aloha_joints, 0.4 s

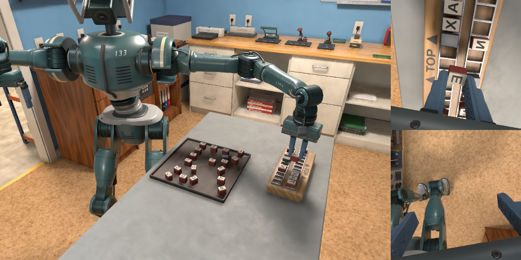R joints 110 85 -84 138 -69 106 -124, 271 -310 1076, 0 0 -100, 0 -100 0, 110. L joints 56 89 -58 62 -90 88 -57, 329 693 953, -1 0 -100, -49 -87 1, 23. Torso joints 402. Base. Camera 1123 431 1488, -86 -8 -50, -9 100 -1
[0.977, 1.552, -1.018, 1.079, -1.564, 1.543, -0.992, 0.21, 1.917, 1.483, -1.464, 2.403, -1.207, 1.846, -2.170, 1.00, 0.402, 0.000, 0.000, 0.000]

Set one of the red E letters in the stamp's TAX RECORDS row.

[0.997, 1.498, -0.998, 0.976, -1.612, 1.560, -0.951, 0.13, 1.917, 1.482, -1.464, 2.402, -1.207, 1.846, -2.169, 1.00, 0.402, 0.000, 0.000, 0.000]
